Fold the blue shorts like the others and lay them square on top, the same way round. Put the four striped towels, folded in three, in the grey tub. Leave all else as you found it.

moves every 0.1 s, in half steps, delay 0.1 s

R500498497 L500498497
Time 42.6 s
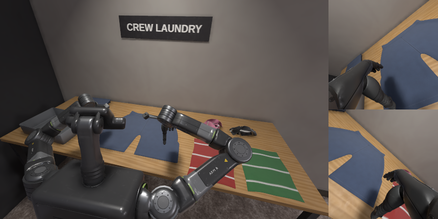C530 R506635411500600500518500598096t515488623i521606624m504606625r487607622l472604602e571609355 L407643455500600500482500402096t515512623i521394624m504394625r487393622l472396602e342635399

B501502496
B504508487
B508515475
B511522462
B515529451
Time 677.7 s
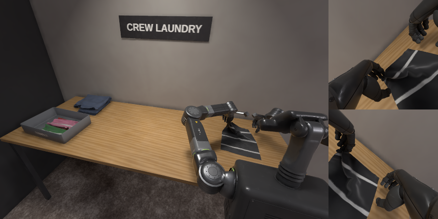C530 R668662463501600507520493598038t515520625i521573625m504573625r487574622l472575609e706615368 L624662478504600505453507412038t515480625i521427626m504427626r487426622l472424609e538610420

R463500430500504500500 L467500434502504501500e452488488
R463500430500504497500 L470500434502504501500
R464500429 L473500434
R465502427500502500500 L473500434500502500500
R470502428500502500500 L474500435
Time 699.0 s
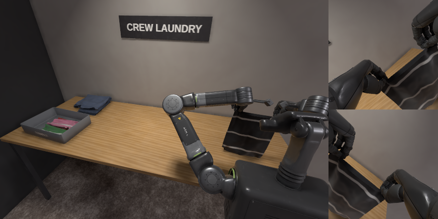C530 R651605415503595532516467593000t514552619i517560626m504555624r487551622l473553609e714586341 L609605429517595528458532415000t513450620i521445626m503443626r488451622l473449610e513584401

hold
hold
hold
hold
hold
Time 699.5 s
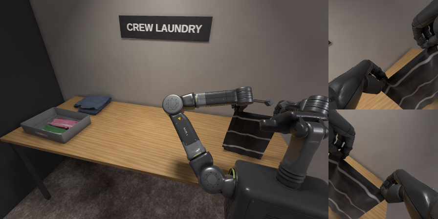C530 R651605415503595532516467593000t514552619i517560626m504555624r487551622l473553609e714586341 L609605429517595528458532415000t513450620i521445626m503443626r488451622l473449610e513584401

hold
hold
hold
hold
hold
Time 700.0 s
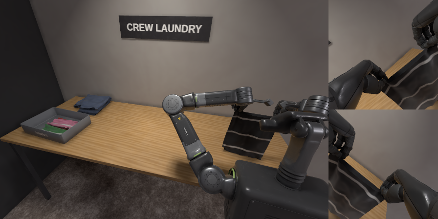C530 R651605415503595532516468593000t514552619i517560626m504555624r487551622l473553609e714586341 L609605429517595528458532415000t513450620i521445626m503443626r488451622l473449610e513584401

hold
hold
hold
hold
hold
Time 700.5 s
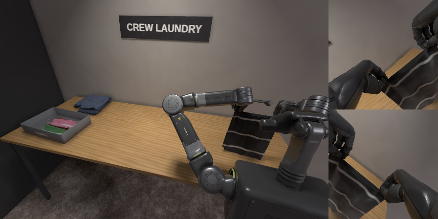C530 R651605415503595532516468593000t514552619i517560626m504555624r487551622l473553609e714586341 L609605429517595528458532415000t513450620i521445626m503443626r488451622l473449610e513584401

hold
hold
hold
hold
hold
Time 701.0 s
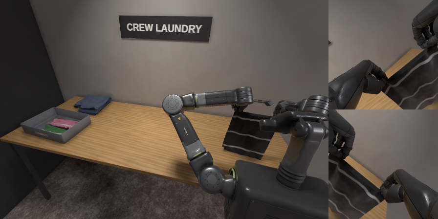C530 R651605415503595532516468593000t514552619i517560626m504555624r487551622l473553609e714586341 L609605429517595528458532415000t513450620i521445626m503443626r488451622l473449610e513584401

hold
hold
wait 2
R495492482 L495494482
R489488464 L489488464
R485486450 L484484451
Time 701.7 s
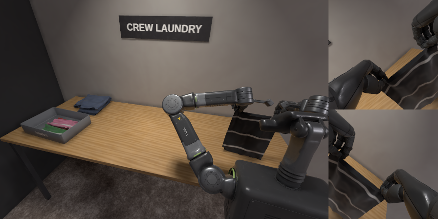C530 R650604413503595532516468593000t514552619i517560626m504555624r487551622l473553609e714585340 L609604427517595528458532415000t513450620i521445626m503443626r488451622l473449610e513584400

R485488447 L482486447e489484480
R487496460 L487496460
R493506481 L494506479
R504530511 L504530511
R512550535 L511552533
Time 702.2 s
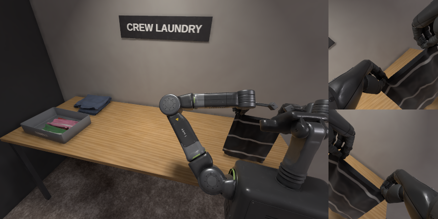C530 R648604404503594533516467593000t514553619i517560626m504555624r487551622l473553609e715583337 L606603418517594528458533415000t513450620i521445626m503443626r488451622l473449610e511582397

R516556549 L516556549499500502500
R516546551499500502500 L518546553
R516536554497500500500e503522521 L516536554499500502500
R518534555497500500500e500520521 L518534555497500500500e514518520
R520532560497500500500e499522523 L518532558497500500500e517516520
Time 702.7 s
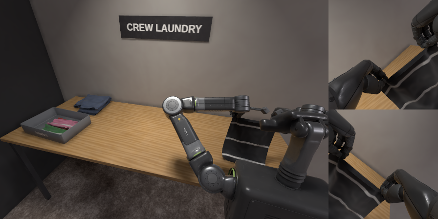C530 R652617418503595531516469594000t514552619i517560626m504555624r487551622l473553609e716590343 L610616431516595526458531415000t513450620i521445626m503443626r488451622l473449610e513588403

R520532560496500502500 L520532560496500502500
R520536560496500502500 L520536560
R519536557497500500500 L518536558496500502500
R518538555497500500500 L516538554
R516538554497500500500 L516540554499498502500
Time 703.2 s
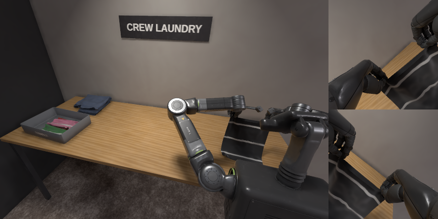C530 R657626434502596527516473595000t514552619i517560626m504555624r487551622l473553609e716596349 L615626447514596522457526413000t513450620i521445626m503443626r488451622l473449610e518594409

R516542551497500500500 L516542551499498502500e527518518
R518542550496500502500 L516542551496500502500e525518517
R516544551496500502500 L516542551496500502500e528524519
R516542551497502500500e488520526 L516544551496500502500e528524519
R516546549497502500500e485520527 L516544549496500502500
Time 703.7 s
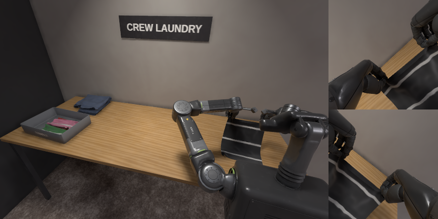C530 R662638448501597522516478596000t514552619i517560626m504555624r487551622l473553609e714603356 L620638461512597519457522412000t513450620i521445626m503443626r488451622l473449610e525599414

R516544549496500502500 L516544549496500502500
R516548549496500502500 L516548549
R516548549496500502500 L515550550496500502500
R515548547494500500500 L515548547496500502500
R516548546 L515546547496500502500
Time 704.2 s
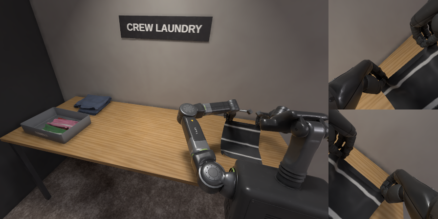C530 R666651461500598518517482597000t514552619i517560626m504555624r487551622l473553609e710609363 L624651475510598514457517412000t513449620i521445626m503443626r488451622l473449610e533606418

R516550546497500500500 L516548546496500502500
R514550544496500502500 L514550544496500502500
R514550544494500500500 L514552542
R513550540 L513552540497500503500e543530508
R511546533497500500500 L511546533
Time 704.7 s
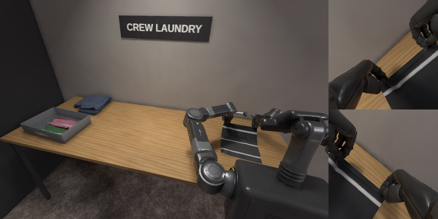C530 R670665473500599513517488598000t514552619i517560626m504555624r487551622l473553609e703617371 L628665487508599510456513411000t513449620i521445626m503443626r488451622l473449610e542614422

R509540526 L509538526497498500500
R507526519499502502500 L507526519
R504518511 L502518513500500500500
R502508504500500500500 L500510506
R500502500
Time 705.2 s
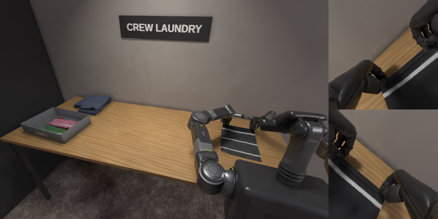C530 R672674479499599511517490598000t514552619i517560626m504555624r487551622l473553609e698623376 L630674493507599508456510411000t513449620i521445626m503443626r488451622l473449610e550620423

hold
hold
R498492493501502498500 L497492495
R496486489 L497486492503502500500
R495478485504502498500 L496478486
R491476479504504498500 L493474481504502498500
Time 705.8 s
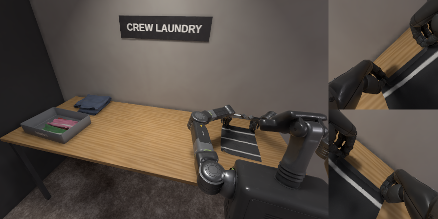C530 R672673479500599511518489598000t514552619i517560626m504555624r487551622l473553609e698623375 L630673492507599509456511411000t513449620i521445626m503443626r488451622l473449610e549620423

R491474471504504498500 L490474475506502500500
R488474465507502498500 L488476471507504498500
R487478460507502498500 L488478465508502497500e467482495
R484484457507500498500 L486484461507500495500
R484488454508500499500 L484486457507500495500
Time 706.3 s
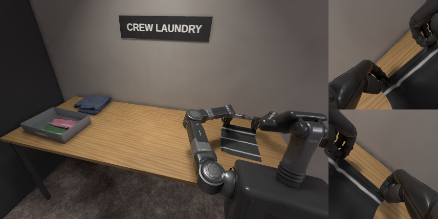C530 R669667472502599517520483597000t514552619i517560626m504555624r487551622l473553609e704618371 L628667486509599514454517413000t513449620i521445626m503443626r488451622l473449610e541616422

R484490454508500499500 L483490453505500497500
R484492454507500498500e520490480 L483492453507500498500
R486494456507500498500 L484496454508500497500
R486500456507500498500 L484502454505500497500
R486508456507500498500 L486508456505500497500
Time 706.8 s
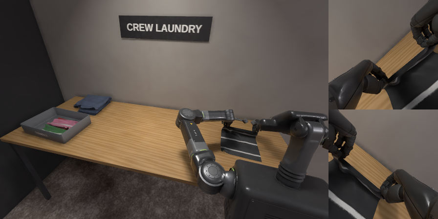C530 R665665461503597524520476595000t514552619i517560626m504555624r487551622l473553609e710616365 L624665475513597521455525414000t513449620i521445626m503443626r488451622l473449610e531614420

R484514457506500500500 L484512457505500497500e476506495
R486518458506500500500 L484516457505500497500e476508495
R486518458504500498500 L486518458504500498500e480510496
R487520460504500498500 L486522461504500498500
R488522463506500500500 L488524463504500498500
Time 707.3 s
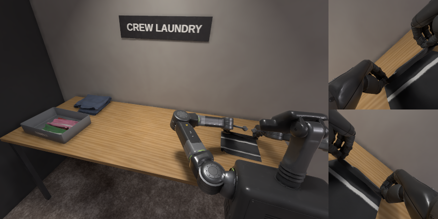C530 R661669450504595530519470593000t514552619i517560626m504555624r487551622l473553609e714619361 L620669465516595526456530415000t513450620i521445626m503443626r488451622l473449610e524617419

R488526465 L488524465504500498500
R489526470503500500500 L491524471
R494522476 L491522476501500498500
R496516483501500498500 L495516482501500498500
R495510488501500498500 L495512488
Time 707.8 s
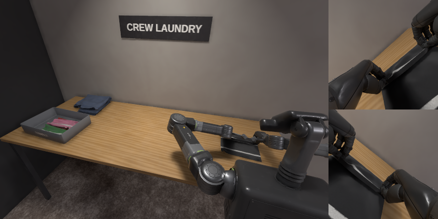C530 R659675442505594533519467592000t514552619i517560626m504555624r487551622l473553609e716623359 L617675457517594529456533416000t513450620i521445626m503443626r488451622l473449610e520622418

R497504492
L498502496
hold
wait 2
R503500497501500498500 L497500500502500501500
R505504497500500497500t504518490 L494502500503500503500t506479489
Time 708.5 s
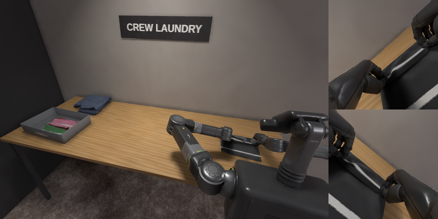C530 R658677441505594533519466592000t514552619i517560626m504555624r487551622l473553609e716624359 L617677455517594529456534416000t513450620i521445626m503443626r488451622l473449610e520623418

Rt503511494i503482493m501494497r500501500l500501500 Lt505486494i499516493m501509496r499498500l500498500
R504500498498502499500t501495502i503490497m501500500r500505500l499505500 Lt503502501i499506497m501504498r499494500l499493500
Rt500484505i503497499m500503501r500507500l499507500 L497498500499498502500t502514504i499498499m501500499r500493500l498490500
R501496498497500500500t499483505i502499499r500507500l500506500 L498498499497498503500t501515504r500493500l500495500
R498496499496500502500t499484504i501506501m500505501r500506500l500506500 L501496498496500502500t502519504i498495499m501497499r500493500l500494500
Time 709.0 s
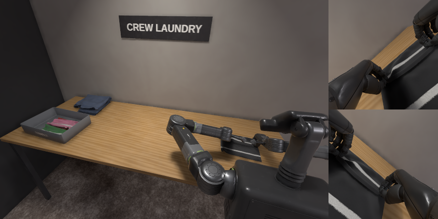C530 R659678441507594533519467592000t515543622i520556625m504557625r487557622l472559609e716624359 L616678456516594529457533416000t514456622i522443626m504443626r487445622l471442610e520623418

R498494499494500500500i500504501m500503500r500503500l500503500 L501494498495502503500t501509502i499497500m500498500r500496500l501497500
R498494499494500500500t500493501i500505501m500505500r500504500l500505500 L500494500495500503500t500506500i500495500m500495500r500494500l501494500
R500494500496500502500t500498500i500501500m500502500r500502500l500502500 L498494499496500502500t500501500r500496500e507486501
R500496500496500502500t500496500i500505500m500505500r500505500l500505500 L500494497496500502500t500503499i500495500m500495500r500495500l500495500
R501494498494500500500t500500499i500501500m500501500r500501500l500501500 L501494498496500502500t500502500i500497500m500497500
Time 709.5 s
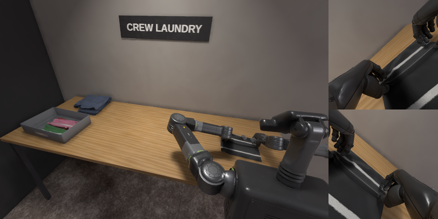C530 R659677441506596528519471594017t515530625i521562626m504562625r487563622l472565609e716623360 L616677456514596525456529415017t515469624i521438625m504438625r487437622l473435610e520621418

R498492499494500500500t500496500i500506500m500505500r500505500l500505500 L501492498496500502500t500505500i500495500m500495500r500495500l500495500
R498492499496500502500t500499500i500501500m500501500r500501500l500501500 L500492500496500502500t500503500i500497500m500497500r500497500l500497499
R500490500496500502500t500494500i500506500m500506500r500506500l500506500 L500490500495500503500t500505500i500495500m500495500r500495500l500495499
R501488498494500500500t500498500i500501500m500501500r500501500l500501500 L501488498495500503500t500503500i500498500m500498500r500498500l500498500
R500482497492500501500t500495500i500505500m500505500r500505500l500505500 L500482497495500503500t500504500i500496500m500496500r500496500l500496500
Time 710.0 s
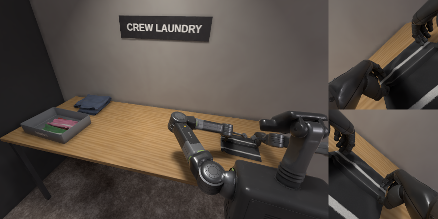C530 R659676441505597524520476595027t515526625i521568626m504568625r487568622l472570609e716621360 L616676456511597521455524414029t515475624i521431625m504431625r487431622l472429609e521619418

R498478496492500501500t500499500i500501500m500501500r500501500l500501500 L498476496493500505500
R498472496493500502500t500496500i500504500m500504500r500504500l500504500 L498472496493500505500t500503500i500497500m500497500r500497500l500497500
R498470496493500502500t500499500i500501500m500501500r500501500l500501500 L500472494493500505500i500498500m500498500r500498500l500498500
R498474496493500502500t500497500i500503500m500503500r500503500l500503500e494476500 L498474496495500503500t500502500
R498480496 L498480496496500502500
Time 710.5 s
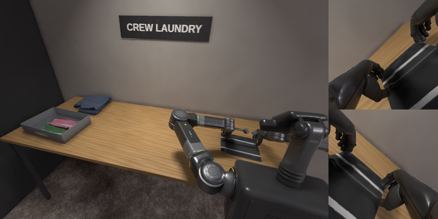C530 R659670440504599517520483596034t515522625i521571626m504571625r487572622l472574609e715617360 L616670455508599515454517413037t515479624i521427625m504427625r487427622l472425609e522614418

R498488496 L498488496
L500494497
hold
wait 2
R497498492499500502500 L497498492
R495498485497500500500 L495498485499500502500
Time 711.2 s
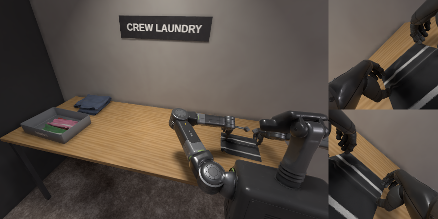C530 R658668440503599516520484597038t514521625i521573626m504573625r487574622l472575609e715614360 L616668455507599514454516412038t515480624i521427625m504427625r487426622l472425609e522613417

R490498478497500500500 L493498478496500502500
R488498471497502500500 L491500471496498502500
R486502464494502500500 L488502463496498502500e491490495
R485504460494502500500 L486502458496498502500e491492495
R485506460494502500500 L487504457496500502500e493498496
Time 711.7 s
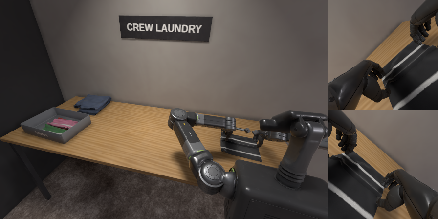C530 R656669434503599513521487597038t514521625i521573626m504573625r487574622l472575609e715614359 L613669449506599511455513412038t515480624i521427625m504427625r487426622l472425609e520612416

R485508460496500502500 L489508458495500503500
R486508461496500502500 L489508461
R487508460 L489508461
R487512460 L487512460
R489516461 L490514460499500502500
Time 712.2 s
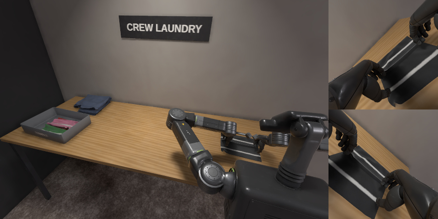C530 R652671423502600509522491597038t514521625i521573626m504573625r487574622l472575609e716614358 L610671438504600508455509411038t515480624i521427625m504427625r487426622l472425609e518612416

R490522462 L490520462
R492526467 L492526467e502506501
R494528479 L494530479
R498524490 L498526490
R498522496 L500522497
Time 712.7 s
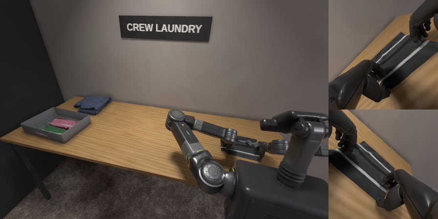C530 R650677415502600509522491597038t514521625i521573626m504573625r487574622l472575609e716617358 L608677430504600508455509411038t515480624i521427625m504427625r487426622l472425609e518614416

R498516499 L498516499
Rt501500500
R501508498
L500506500
Lt501501501
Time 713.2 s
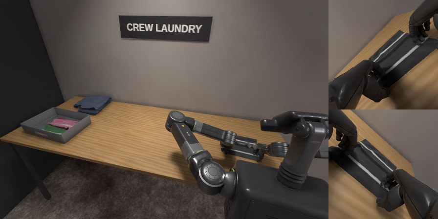C530 R649680415502600509521491597037t514521624i521573626m504573625r487574622l472575609e716619359 L608680429504600508455508411037t515479624i521427625m504427625r487426622l472425609e518616416

Rt502499501 Lt501501501
Rt502501500i500497499m500499499r500498500l501498500 L500506500t501500500r500502500l500502500
R502508501t502506499i500495499m500498499 L500506503501500498500t501493499i500503500m500502500
R502508504t502512498i500492499m500496499r500496500l500496500 L502506504504500498500t502485497i500507499m500504499r500504500l500503500
R502506507504500498500t503521495i500490498m500495499 L500506506t503475493i500512497m500507498
Rt503523494i500490497m500494499r500496500l500496500 L503504505504500498500t503477493i500512497m500507498r500505500l500505500
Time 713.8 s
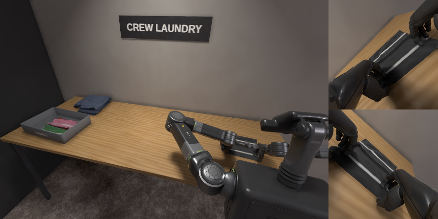C530 R649680415502600508521491597028t515526623i521567625m504570624r487571622l472572610e716619359 L608680430504600508455509411025t515471623i521432625m504430625r487429622l472427609e518616416

R503502505507500498500t503523492i499488496m500492498r500494500l500494500 L502500504504498498500t502479492i499513497m500508498r500505500l500506500
R502498501t502518492i499489496m500492498r500493500l500494500 L502496501505500497500t501486495i499509498m500507499r500505500l500506500
R500498500506500500500t501511496i500491498m500494499r500494500l500494500 L501496498505500497500t501491497i500508498m500506499r500505500l500505500
R500498500504500498500t501510496i500490498m500496500r500496500l500496500 L502498501504500498500t501490497i500510498m500505500r500505500l500505500
R500498503504500498500t501509497r500496500l500496500 L503498503504500498500t501493498i500510498r500505500l501505500
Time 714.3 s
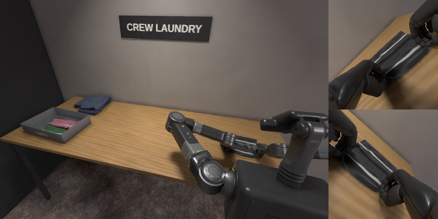C530 R650681417503599513521487597000t517546618i521559623m504561623r487562622l472564610e716620359 L609681431506599512455513411000t517453618i521440623m504439623r487437622l472435609e518618417

R502500504504500498500t501511496i499488497m500496500r500496500l500496500 L502498504504500498500t500492497m501504499r500504500
R502500504506502500500t501509497r500496500l500496500 L500498503504500498500t500493498m501505499r500504500l500504500
R502498501506502500500t501511496i499487496m500495499r500496500l500496500 L502500501504500498500t500492497i500510497r500503500
R500500500506500500500t501510496 L502500501505500497500l500503500
R500500503t501514494i500485495m501494499r500497499l501497500 L502500501505500497500t501485493i499515495m500507498r500502500
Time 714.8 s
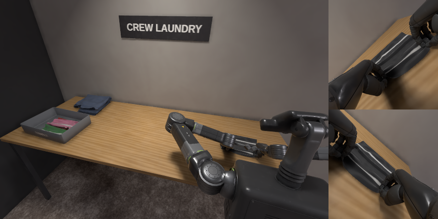C530 R650681418504598517522483596000t517546620i520558625m504558624r487556622l472558610e716620359 L609681433508598515456517412000t517453620i521440625m505441624r487443622l472441609e518618417

R502500504504500498500 L500500503504500498500
R502502504507500498500t502519491i499482493m501493498r500498500l500498500 L502500501504500498500t501481490i499517493m500508497r500502500l500501500
R500500500507500498500t502518491i498485493m500493497r500498500l500498500 L502498501504500498500t502480490i499518493m500509497r500502500l500502500
Ri499484493r500498500l500498500 L501498498504500498500t502480489
R501500498t503518490i500482493m500493497r500498500l500498500 Lt501479489i499519492
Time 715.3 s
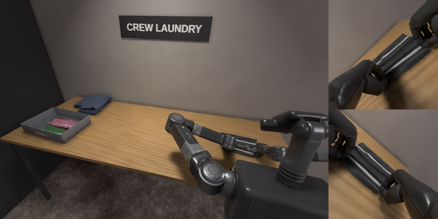C530 R650681419505598522521478595000t516550619i519556625m504555624r487553622l472555610e716621359 L610681433510598519456522413000t518453620i521441625m504443625r487446622l472444609e518620417

Rt503518490r500498500 Lt502479489i499520492m501509496r500502500l500502500
Rt503518490m501492497l500499500
Ri499482492l500499500 Lt501479489m501509496
Rt504519490r500499500l500499500
Ri499481492l500499500 Lt502478488m500509496
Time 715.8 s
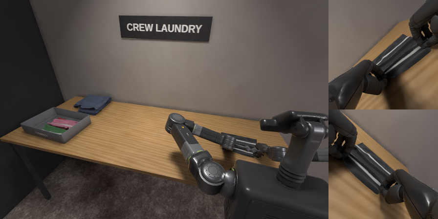C530 R650681419505597522521478595000t516550619i522555625m505554624r487551621l472553610e716621359 L610681433510597520456522413000t518452620i520441626m504444625r487448622l472446609e518620417

Rm500492496r500499500l500499500 Li500521491r500501500l500501500
Rt504519489i498481491r500499500l500499500
Ri503479491r500499500 Lm501508496
Li493519492m501505498r500501500l500501500
Lm501505498
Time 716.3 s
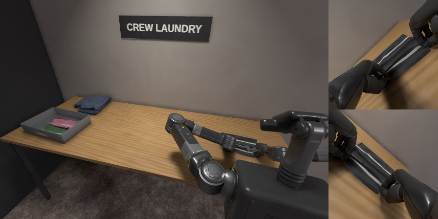C530 R650681419505597522521478595000t514551620i518556626m504554624r487549622l472552610e716621359 L610681433510597520456522413000t518449619i528444625m504449623r487449622l472447609e518620417

L498500499
Lt503482490i496520492
hold
R501498498 L498498499m500505498r500501500
R501494498 L500494500t503481489i495521491m500506498l500501500
R503488500497498500500 L500490500499500502500
R503482500 L499482502496502502500t503480489m501506497r500501500
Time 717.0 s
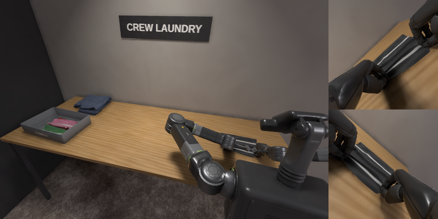C530 R650681419505598522521478595000t514551620i517556626m504554624r487549622l472551610e716621359 L610680433510597520456522413000t516448619i524442626m504449623r487450622l472448609e518620417

R503478500496498502500 L499478502495502503500l501501500e495478496
R502476501493498502500 L497476503495502503500e498476496
R503474503490500502500e501476496 L500474503493502505500e501476496
R502474504490500502500 L502474504490500505500i496522490e503478497
R500474503490500502500 L502474504490500505500m501507497
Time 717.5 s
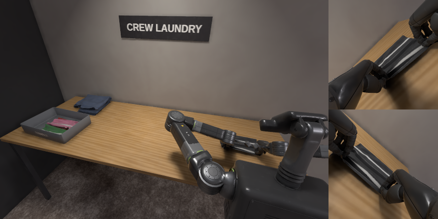C530 R651676419503599516520484597000t514551620i517556626m504554624r487549622l472551610e717617358 L609676434508599515454517413000t516447620i523442626m504449624r487451622l473449609e517615416

R500480503489500504500 L502480501490500505500
R500484503490500502500 L503484503492500503500i490517493
R502488501493500502500 L502488501495500503500i492513494r500501500l500501500
R501492498 L499492502496500502500t502492495m500504498
R503494500498500499500 Li497513494
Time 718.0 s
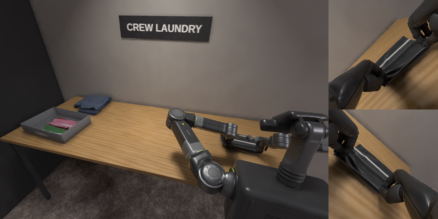C530 R651671420501600508520492598000t514550620i517556626m504554624r487549622l472551610e716613357 L610671435504600507454508412000t514437614i522451623m505453622r487451622l473449609e518611415

R501498498 Li496512494
Lt504492495
Li495510495r500501500
Li495508497
R502496501 L500496500499500502500i495508496
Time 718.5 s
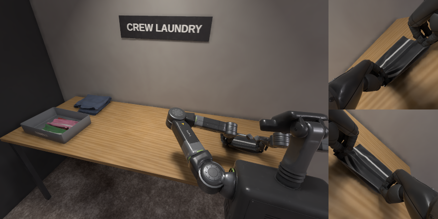C530 R651671420502600507520493598000t514550620i517556626m504554624r487549622l472551610e716613357 L610671435504600506454507412000t516436614i525455622m504454622r487452622l473450609e518611415

R503494505497498500500 L502494504i495510495m500503499l500501500
R505488510494498500500 L504490511495502503500i496512494
R508484515492498501500 L505488515493504505500i496511494
R509480524490498502500 L509486521490504505500
R512480529487496502500 L509486526489504506500i497512494
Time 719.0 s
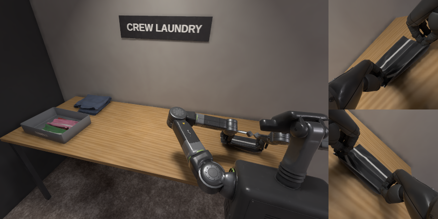C530 R652669423501600502519498598000t514550620i517556626m504554624r487549622l472551610e716612358 L611669438501600502452502412000t514436614i522454623m504455622r487453622l473451609e519610416

R514482533486496504500 L509486532489504506500
R514488536486498504500 L511490533489502506500e524488505
R514494536487500502500 L511496533489500506500i496510495e530494508
R514498536489500501500 L512498535489500506500e532498509
R515500537487500502500 L512500535489500506500
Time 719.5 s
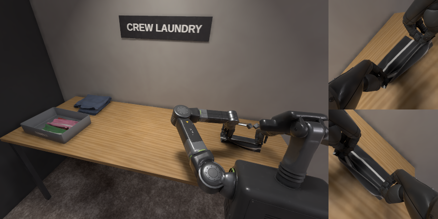C530 R655666432498599490517510598000t514550620i517556626m504554624r487549622l472551610e713611360 L614667446495600491451490413000t515436614i523454623m504455622r487453622l473451609e525608417

R514502539487500502500 L512500535489500506500t504492496
R514502539489500501500 L511502533489500506500
R515504537489500501500 L509504532490500505500m501503498
R514506536489500501500 L511506530490500505500t504492495i496511494
R514510533490500502500 L509508529492500506500
